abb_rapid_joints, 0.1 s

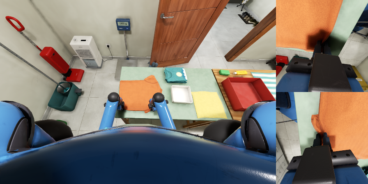R joints -18 -14 118 3 -103 -89, 330 -122 838, -1 6 -100, 95 31 0, 12. L joints -12 -14 118 3 -103 -77, 337 148 835, 0 -5 -100, -100 0 0, 12. Torso joints 718. Base. Head 0 63. Camera 92 0 1624, 45 0 -89, 0 -100 0
T_ROB_R: MoveAbsJ [-17.7,-13.9,117.6,3.4,-103.5,-89.4], vmax, fine, tool0;
T_ROB_R: g_MoveTo 12.0;
T_ROB_L: MoveAbsJ [-12.3,-14.3,117.6,2.9,-102.6,-77.1], vmax, fine, tool0;
T_ROB_L: g_MoveTo 12.1;
Set_torso [718.1];
Set_base [0.0,0.0,0.0];
Set_head [-0.1,63.1];

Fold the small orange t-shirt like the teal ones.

T_ROB_R: MoveAbsJ [-17.9,-13.1,116.8,3.2,-103.8,-89.2], vmax, fine, tool0;
T_ROB_R: g_MoveTo 9.1;
T_ROB_L: MoveAbsJ [-12.1,-13.7,117.0,3.0,-102.8,-77.3], vmax, fine, tool0;
T_ROB_L: g_MoveTo 9.3;
Set_base [0.0,0.1,0.0];
Set_head [0.0,63.1];
